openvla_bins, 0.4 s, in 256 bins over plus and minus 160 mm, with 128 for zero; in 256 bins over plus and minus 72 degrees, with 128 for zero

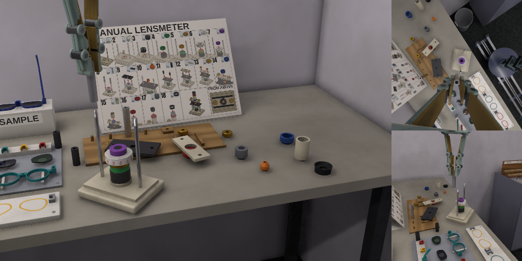R -216 -139 925, 2 90 44, -44 40 -80, 16. Base. Camera 547, -1 -91 -42

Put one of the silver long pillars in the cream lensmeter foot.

132 136 118 128 130 129 0 128 128 128
